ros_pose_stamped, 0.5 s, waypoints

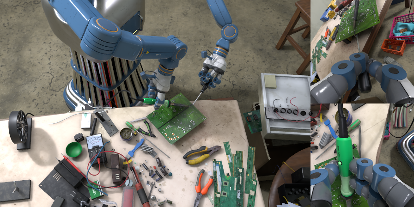R 461 -164 91, 2 -52 -86, -75 56 -35, 14, tips 0 -46 120, 15 -9 106, -16 -10 106. L 570 49 44, 15 -87 -48, -82 16 -55, 0, tips 0 15 117, 16 1 115, -15 -17 118. Camera 826 -655 1196, -27 37 -89, 78 62 2
right_pose: {position: {x: 0.4611, y: -0.1644, z: 0.0906}, orientation: {x: 0.400, y: -0.876, z: 0.248, w: 0.101}}
right_gripper: {position: 0.0139}
right_thumb: {thumb_x: 0.0000, thumb_y: -0.0458, thumb_z: 0.1201}
right_index: {index_x: 0.0146, index_y: -0.0090, index_z: 0.1056}
right_middle: {middle_x: -0.0156, middle_y: -0.0096, middle_z: 0.1063}
left_pose: {position: {x: 0.5703, y: 0.0487, z: 0.0439}, orientation: {x: 0.437, y: -0.740, z: 0.478, w: 0.182}}
left_gripper: {position: 0.0004}
left_thumb: {thumb_x: 0.0000, thumb_y: 0.0152, thumb_z: 0.1166}
left_index: {index_x: 0.0156, index_y: 0.0009, index_z: 0.1150}
left_middle: {middle_x: -0.0151, middle_y: -0.0165, middle_z: 0.1185}

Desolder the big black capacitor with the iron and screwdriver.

right_pose: {position: {x: 0.4590, y: -0.1665, z: 0.0866}, orientation: {x: 0.400, y: -0.876, z: 0.248, w: 0.101}}
right_gripper: {position: 0.0004}
right_thumb: {thumb_x: 0.0000, thumb_y: -0.0302, thumb_z: 0.1184}
right_index: {index_x: 0.0150, index_y: -0.0181, index_z: 0.0941}
right_middle: {middle_x: -0.0146, middle_y: -0.0164, middle_z: 0.0986}
left_pose: {position: {x: 0.5703, y: 0.0487, z: 0.0440}, orientation: {x: 0.437, y: -0.740, z: 0.478, w: 0.182}}
left_gripper: {position: 0.0000}
left_thumb: {thumb_x: -0.0010, thumb_y: 0.0062, thumb_z: 0.1116}
left_index: {index_x: 0.0153, index_y: 0.0016, index_z: 0.1148}
left_middle: {middle_x: -0.0093, middle_y: -0.0025, middle_z: 0.1104}
